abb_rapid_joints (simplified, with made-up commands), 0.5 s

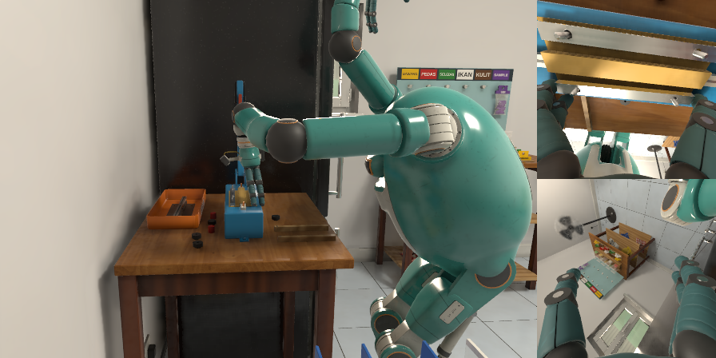R joints 160 -4 41 79 2 115 26, 119 -244 624, -49 -50 -71, 70 26 -66, 126, tips 0 -75 146, 12 74 147, -12 74 147. L joints 102 47 -62 92 -88 98 -5, 508 77 76, -10 -3 -99, 30 -95 0, 126, tips 0 94 133, 12 -92 135, -12 -82 140. Torso joints 394. Base. Camera 307 1211 381, 14 -97 -21, -99 -14 1
T_ROB_R: MoveAbsJ [159.7,-4.2,41.5,79.2,2.3,114.9,25.7], v10, fine, tool0;
T_ROB_R: g_MoveTo 126.1;
T_ROB_R: Set_thumb [0.0,-74.9,145.6];
T_ROB_R: Set_index [11.5,73.6,146.7];
T_ROB_R: Set_middle [-11.5,73.6,146.7];
T_ROB_L: MoveAbsJ [102.1,46.7,-62.2,91.8,-87.8,98.2,-5.2], v10, fine, tool0;
T_ROB_L: g_MoveTo 126.1;
T_ROB_L: Set_thumb [0.0,93.8,133.5];
T_ROB_L: Set_index [11.5,-91.8,135.1];
T_ROB_L: Set_middle [-11.5,-81.6,140.3];
Set_torso [393.6];
Set_base [0.0,0.0,0.0];

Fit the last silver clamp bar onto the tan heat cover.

T_ROB_R: MoveAbsJ [159.8,-4.2,41.5,79.1,2.3,115.0,25.7], v10, fine, tool0;
T_ROB_L: MoveAbsJ [101.5,47.0,-62.1,92.3,-88.1,97.4,-5.2], v10, fine, tool0;
T_ROB_L: Set_thumb [0.0,99.2,128.4];
T_ROB_L: Set_index [11.5,-98.4,130.9];
T_ROB_L: Set_middle [-11.5,-99.1,130.6];
Set_base [0.0,0.1,0.0];
